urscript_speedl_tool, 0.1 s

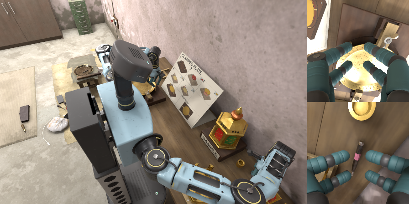R 502 851 308, 1 100 0, 64 -1 77, 21, tips 18 -19 109, 19 18 109, -19 19 109, -19 -18 109. L 3 767 868, 0 100 0, -77 0 -64, 18, tips 18 17 131, 19 -17 131, -19 -17 131, -19 17 131. Base. Camera 896, 0 74 67, 100 0 0

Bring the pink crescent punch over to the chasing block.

speedl(in_tool([0.000, 0.000, 0.000, 0.00, 0.00, 0.00]), a=5) # right
rq_move(209) # right
set_thumb([0.000, 0.000, 0.000]) # right
set_index([0.000, 0.000, 0.000]) # right
set_middle([0.000, 0.000, 0.000]) # right
set_ring([0.000, 0.000, 0.000]) # right
speedl(in_tool([0.000, 0.000, 0.000, 0.00, 0.00, 0.00]), a=5) # left
rq_move(215) # left
set_thumb([0.000, 0.000, 0.000]) # left
set_index([0.000, 0.000, 0.000]) # left
set_middle([0.000, 0.000, 0.000]) # left
set_ring([0.000, 0.000, 0.000]) # left
set_base([0.000, 0.000, 0.00])
